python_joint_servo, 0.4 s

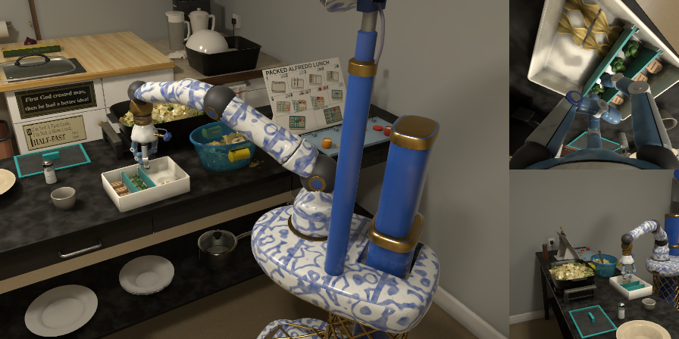R joints -14 55 -25 52 21 77 -73, 671 32 926, -1 0 -100, 39 92 -1, 33, tips 0 29 102, 18 10 146, -21 12 146. Torso joints 494. Base. Camera -319 1039 1690, 43 -76 -50, -86 -50 2
arm.servo_j([-0.240, 0.961, -0.439, 0.907, 0.364, 1.347, -1.280])
arm.gripper.move(0.033)
arm.move_thumb(0.000, 0.029, 0.102)
arm.move_index(0.018, 0.010, 0.146)
arm.move_middle(-0.021, 0.012, 0.146)
torso.move(0.494)
base.move(0.000, 0.000, 0.000)

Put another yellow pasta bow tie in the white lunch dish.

arm.servo_j([-0.247, 0.759, -0.478, 1.091, 0.328, 1.376, -1.472])
arm.move_middle(-0.021, 0.011, 0.147)
torso.move(0.495)
